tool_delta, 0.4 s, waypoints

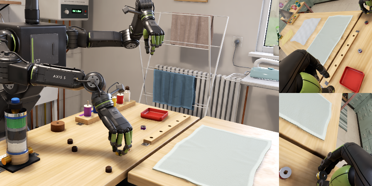R -36 442 930, 0 100 0, 77 0 -64, 14, tips 14 30 125, 24 58 126, 7 60 125, -10 40 62, -21 40 55. L 58 194 1418, 0 100 0, -50 0 87, 8, tips 15 -30 125, 16 -64 126, 6 -43 74, -10 -40 66, -21 -39 59. Base. Camera 476, 2 26 96, 100 -6 0

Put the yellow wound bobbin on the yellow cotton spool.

R554442466500500489486t502514496i499492497m499495498r500500497l500500497 L500501500500501500501t500500500i499499499m500500500r500500499l500500499 B500500500
